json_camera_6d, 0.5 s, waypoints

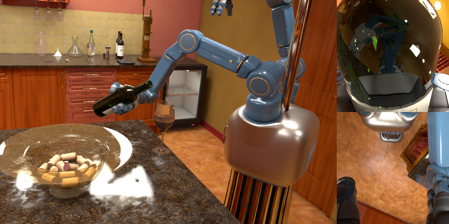R 242 -445 1404, -9 94 33, -57 23 -79, 115, tips 0 -72 116, 15 70 117, -15 70 117. L -208 -51 1274, -55 14 -82, -34 -94 7, 47, tips 0 36 115, 15 -33 117, -15 -33 117. Camera 576, 9 -94 -33
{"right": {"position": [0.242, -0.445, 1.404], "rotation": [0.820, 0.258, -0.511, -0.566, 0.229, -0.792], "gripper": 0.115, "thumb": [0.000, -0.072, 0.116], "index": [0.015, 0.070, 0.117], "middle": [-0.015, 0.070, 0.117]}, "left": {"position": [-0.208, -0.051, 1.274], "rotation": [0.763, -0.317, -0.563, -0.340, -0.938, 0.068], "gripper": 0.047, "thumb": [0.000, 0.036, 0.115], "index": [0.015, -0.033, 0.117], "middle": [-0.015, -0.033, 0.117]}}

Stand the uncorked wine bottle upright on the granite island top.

{"right": {"position": [0.243, -0.445, 1.404], "rotation": [0.820, 0.259, -0.511, -0.566, 0.229, -0.792], "gripper": 0.115, "thumb": [0.000, -0.072, 0.116], "index": [0.015, 0.070, 0.117], "middle": [-0.015, 0.070, 0.117]}, "left": {"position": [-0.266, -0.054, 1.306], "rotation": [0.452, -0.665, -0.595, -0.395, -0.747, 0.535], "gripper": 0.032, "thumb": [0.000, 0.015, 0.107], "index": [0.014, -0.012, 0.108], "middle": [-0.016, -0.012, 0.108]}}
